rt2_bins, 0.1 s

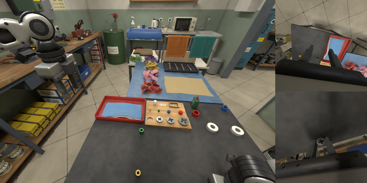R 163 -278 23, -17 4 -98, -25 -97 0, 29. L 437 253 298, 0 -1 -100, 99 -10 0, 50. Base. Head 0 39. Camera 126 0 544, 78 0 -63, 0 -100 0

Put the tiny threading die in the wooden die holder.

0 131 130 132 128 128 128 255 128 128 128 128 128 128 138 128 128 128 128 128
